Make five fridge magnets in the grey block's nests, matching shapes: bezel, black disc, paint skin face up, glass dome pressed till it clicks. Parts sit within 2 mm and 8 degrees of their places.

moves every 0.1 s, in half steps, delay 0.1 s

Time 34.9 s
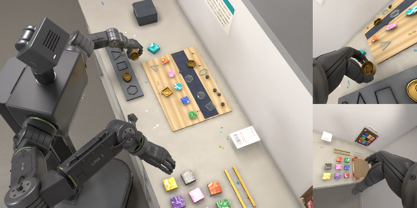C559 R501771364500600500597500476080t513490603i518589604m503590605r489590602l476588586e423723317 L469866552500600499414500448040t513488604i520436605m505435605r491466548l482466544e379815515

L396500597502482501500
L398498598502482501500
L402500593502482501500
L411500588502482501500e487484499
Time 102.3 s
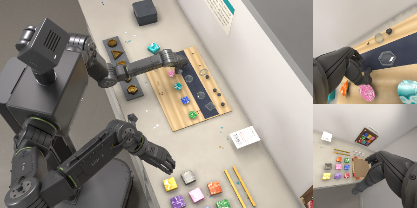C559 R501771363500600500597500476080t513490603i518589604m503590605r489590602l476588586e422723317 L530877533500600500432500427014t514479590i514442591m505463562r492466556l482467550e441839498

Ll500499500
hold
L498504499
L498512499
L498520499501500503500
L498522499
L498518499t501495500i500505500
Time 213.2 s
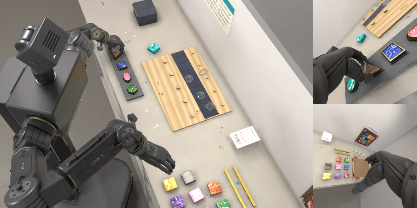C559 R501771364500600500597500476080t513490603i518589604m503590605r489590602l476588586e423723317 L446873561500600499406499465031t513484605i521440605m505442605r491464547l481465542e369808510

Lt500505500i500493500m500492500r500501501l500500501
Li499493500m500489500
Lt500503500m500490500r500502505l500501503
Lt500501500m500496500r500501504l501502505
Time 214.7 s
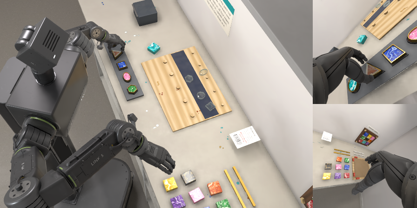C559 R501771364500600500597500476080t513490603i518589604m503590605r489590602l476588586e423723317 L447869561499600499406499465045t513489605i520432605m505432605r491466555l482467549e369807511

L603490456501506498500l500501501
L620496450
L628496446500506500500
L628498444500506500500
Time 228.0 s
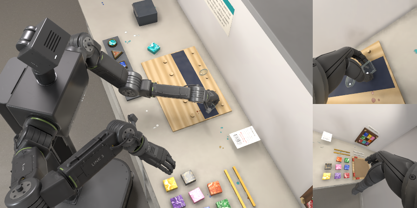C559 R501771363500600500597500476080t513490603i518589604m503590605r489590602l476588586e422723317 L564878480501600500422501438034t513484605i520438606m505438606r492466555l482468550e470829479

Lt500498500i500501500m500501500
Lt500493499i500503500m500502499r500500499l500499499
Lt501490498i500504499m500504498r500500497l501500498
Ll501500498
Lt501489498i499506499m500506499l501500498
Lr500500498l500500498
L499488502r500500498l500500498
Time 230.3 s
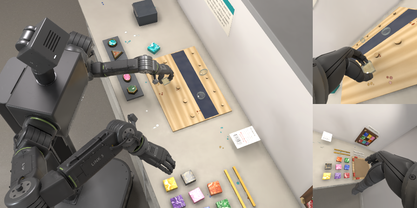C559 R501771363500600500597500476080t513490603i518589604m503590605r489590602l476588586e423723317 L507867512501600500413501451032t513484605i520439606m505439606r491465547l482465543e415838505

L372500571500510500500e366432536
L371498573500508500500
L372498571502508501500
L371498573502510501500
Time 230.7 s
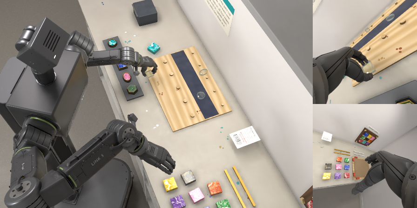C559 R501771364500600500597500476080t513490603i518589604m503590605r489590602l476588586e423723317 L487868524501600500410501456032t513484605i520439606m505439606r491465547l482465543e393827511

L372500571502510501500
L377500570500510500500
L385498565500508500500
L402500555500506500500e439414502
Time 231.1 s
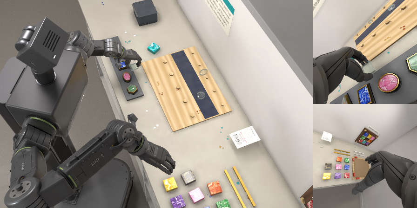C559 R501771363500600500597500476080t513490603i518589604m503590605r489590602l476588586e423723317 L467868535501600500408501461032t513484605i520439606m505439606r491465547l482465543e375811514

L426504542e457448488
L451506528502502501500e476480480
Le489494485
hold
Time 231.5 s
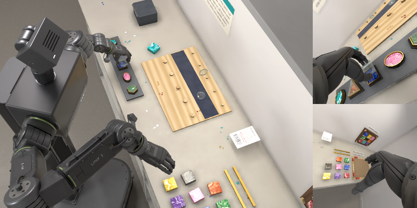C559 R501771364500600500597500476080t513490603i518589604m503590605r489590602l476588586e423723317 L456868541501600501407501463032t513484605i520439606m505439606r491465547l482465543e366800514

hold
hold
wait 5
L500502500
hold
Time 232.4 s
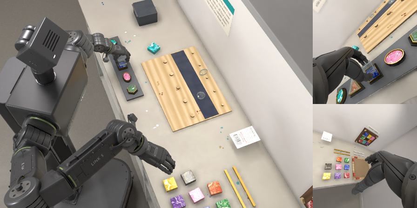C559 R501771363500600500597500476080t513490603i518589604m503590605r489590602l476588586e423723317 L455868542501600501407501463032t513484605i520439606m505439606r491465547l482465543e366800513

hold
hold
Lt502490498i500505499r500499500
hold
hold
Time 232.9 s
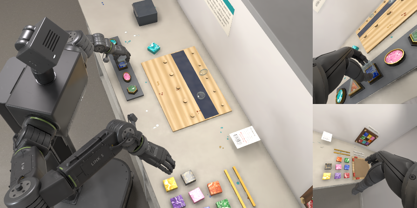C559 R501771364500600500597500476080t513490603i518589604m503590605r489590602l476588586e423723317 L455869542501600501407501463032t513484604i520439606m505439606r491464547l482465543e366801513

L493506502500502500500
L488514504
L488520504
L492522503t500492499i499504499m500504499
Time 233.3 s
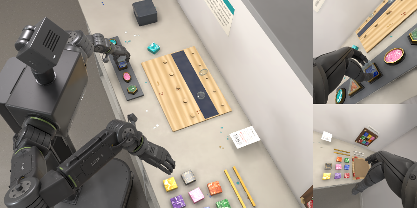C559 R501771363500600500597500476080t513490603i518589604m503590605r489590602l476588586e423723317 L454870542501600501407501464032t514484604i520439606m505439606r491464547l482465543e366800513

L497518501t500497500i500501500m500501500
L500512500t500501500i500499500m500499500
Lt500501500
Lt500502500i500498500m500498500
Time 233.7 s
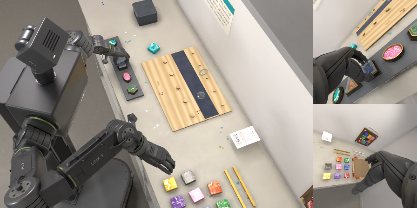C559 R501771364500600500597500476080t513490603i518589604m503590605r489590602l476588586e423723317 L454873542501600501407501464034t514485605i520438606m505439606r491464547l482465543e366801513

Lt500502500i500497500m500497500
Lt500502500
Lt500501500i500498500m500498500r500500501l500500502
Lt499500500r500503503l500501503
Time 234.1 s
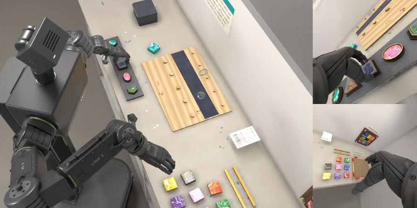C559 R501771363500600500597500476080t513490603i518589604m503590605r489590602l476588586e423723317 L454873542501600501407501464040t514487605i520435606m505435606r491464548l482465543e366801513

Lr500502505l501502503
Lr500501503l501501504
Lr500500502l500500503
Lr500500502l500500503
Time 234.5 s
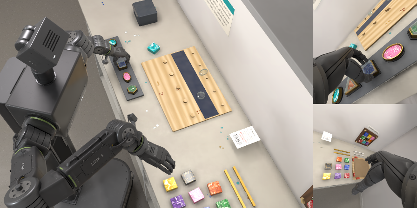C559 R501771364500600500597500476080t513490603i518589604m503590605r489590602l476588586e423723317 L454873542501600501407501464040t513487605i520435606m505435606r492466552l482467547e366801513

L502490501t500505500i500495500m500495500
L511470500t500506500i500493500m500493500r500500502
L537462497r500500502
L576468491500496500500t500503500
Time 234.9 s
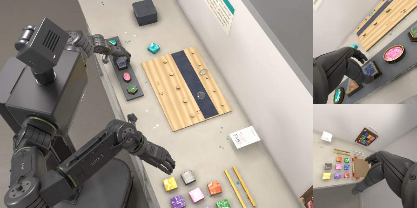C559 R501771363500600500597500476080t513490603i518589604m503590605r489590602l476588586e423723317 L456870542501600501407501464051t513492605i520429606m505429606r492466554l482467550e367801514

L611482489500494500500e575598505
L634490487500492500500e603620499
L642494486500492500500e621614503
L646496483500494500500e630592518
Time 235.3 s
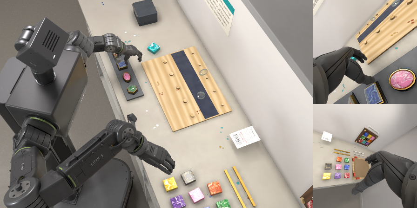C559 R501771364500600500597500476080t513490603i518589604m503590605r489590602l476588586e423723317 L475868540501600501408501461053t513493605i520428606m505428606r492466555l482467550e380817515

L647496486500494500500e635568534
L647496486500494500500e639554534
L645496485501492498500e642544527
L645496485501492498500e644536515
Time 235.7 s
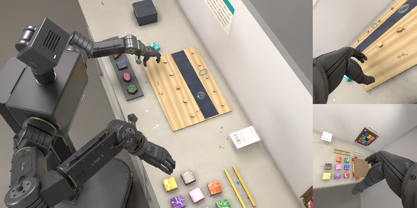C559 R501771364500600500597500476080t513490603i518589604m503590605r489590602l476588586e423723317 L495868538500600500409500458053t513493605i520428606m505428606r492466555l482467550e397825518

L645496485501492498500
L645494485500494500500
L643496484500494500500
L643496484500494500500
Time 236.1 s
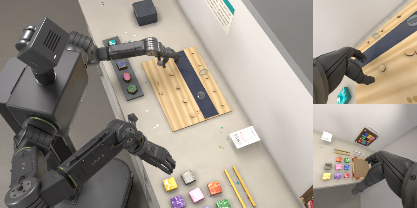C559 R501771364500600500597500476080t513490603i518589604m503590605r489590602l476588586e423723317 L519868536500600500411500454053t513493605i520428606m505428606r492466555l482467550e420831520

L643496484501494498500
L643496484501494498500
L639500485499494497500
L628508485499494497500
